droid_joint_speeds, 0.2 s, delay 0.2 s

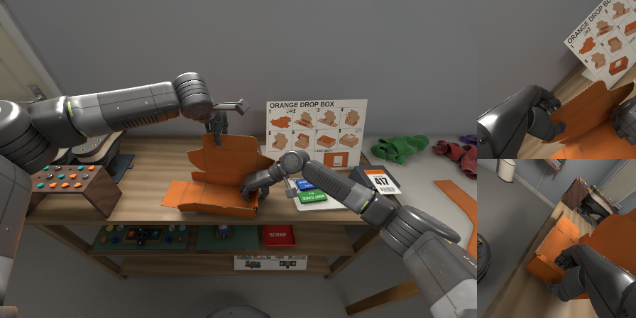R joints 55 30 -64 83 87 -62 -48, 481 -56 833, 0 6 -100, 8 99 6, 28, tips 15 25 124, 21 68 125, 4 68 125, -13 69 121, -27 71 109. L joints 100 29 -93 95 63 -70 62, 564 61 1050, 5 -1 -100, -98 17 -5, 20, tips 16 -27 124, 25 -62 125, 4 -61 125, -13 -59 120, -27 -62 109. Torso joints 313. Base. Head 0 42. Camera 90 0 1409, 72 0 -69, 0 -100 0

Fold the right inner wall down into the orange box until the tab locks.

[0.01, -0.02, -0.01, -0.03, -0.01, -0.02, 0.01, 0.71, 0.000, 0.000, 0.000, 0.000, 0.000, 0.000, 0.000, 0.000, 0.000, 0.000, 0.000, 0.000, 0.000, 0.000, 0.000, 0.00, 0.00, 0.00, 0.00, 0.00, 0.00, 0.00, 0.76, 0.003, -0.005, 0.000, 0.000, 0.000, 0.000, 0.000, 0.000, 0.000, 0.000, 0.000, 0.000, 0.000, 0.000, 0.000, 0.000, 0.000, 0.000, 0.00, 0.00, 0.00]
